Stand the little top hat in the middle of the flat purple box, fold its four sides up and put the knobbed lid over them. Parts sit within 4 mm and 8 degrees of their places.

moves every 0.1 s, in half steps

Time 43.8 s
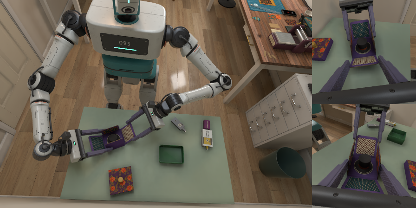C560 R469709315580550534539500408087e394670364 L494705326431567471461500592082e605669382

hold
hold
hold
hold
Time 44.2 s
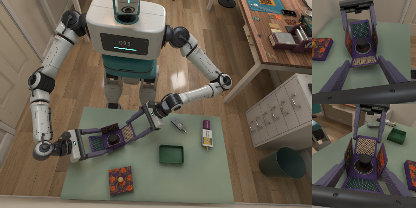C560 R469709315580550534539500408096e394670364 L494705326431567471461500592082e605669382

L500500500500500500518
hold
hold
hold
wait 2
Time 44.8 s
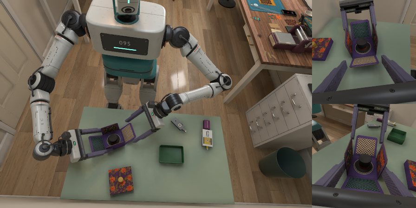C560 R469709315580550534539500408096e394670364 L494705326431567471461500592100e605669382

L498496500502500496500
L494488498504500490500
L490478496507500482460
L486466494511500474460
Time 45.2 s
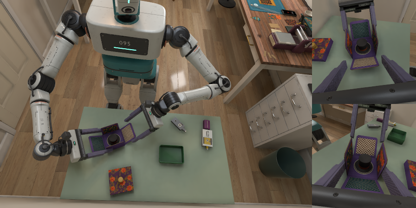C560 R469709315580550534539500408096e394670364 L493702325437573474461500592100e601668376

L480460493511500472460
L472458489507500478500
L462460485506498486460
L455466481504498492460
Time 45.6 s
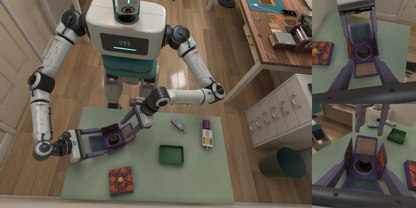C560 R469709315580550534539500408096e394670364 L487693323450584479461500592050e587663361

L447476477502500494470
L439488476502500494500
L435496474502500494500
L433498474502500496500
